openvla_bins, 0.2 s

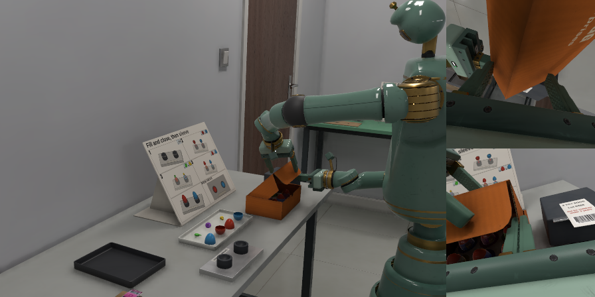R 264 105 1861, -88 -5 47, 47 -18 87, 1. L 219 74 1811, 32 76 57, -89 5 44, 83. Base. Camera 650, 2 -97 -24

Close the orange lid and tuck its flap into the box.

128 128 128 128 128 128 0 124 132 131 129 128 127 176 128 128 128
